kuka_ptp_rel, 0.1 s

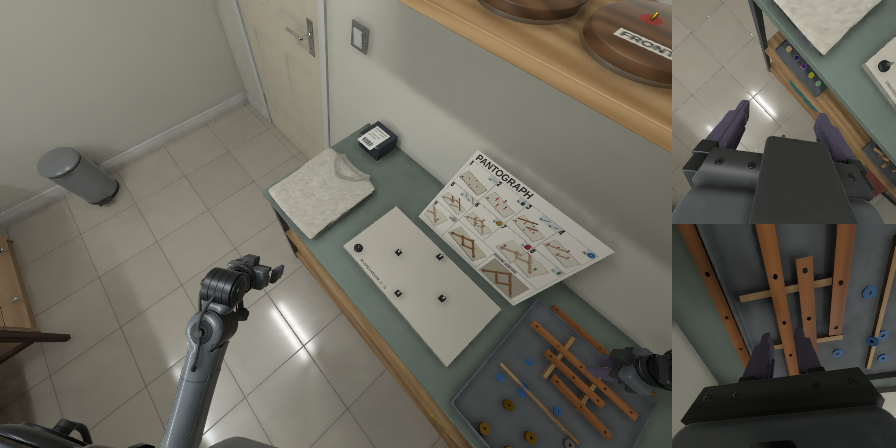R joints 59 77 -100 62 -51 12 27, 327 -688 81, 0 0 -100, -80 60 0, 31. L joints -27 -1 3 133 -3 -78 0, 369 260 163, 47 2 -88, 1 -100 -2, 94. Torso joints 571. Base. Camera 220 14 863, 42 10 -90, 23 -97 0

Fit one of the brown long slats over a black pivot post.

R: PTP_REL {A1 -0.18, A2 -0.21, A3 -0.08, A4 -0.41, A5 0.21, A6 0.20, A7 -0.07}
L: PTP_REL {A1 0.00, A2 0.05, A3 -0.06, A4 -0.01, A5 0.03, A6 0.01, A7 0.05}
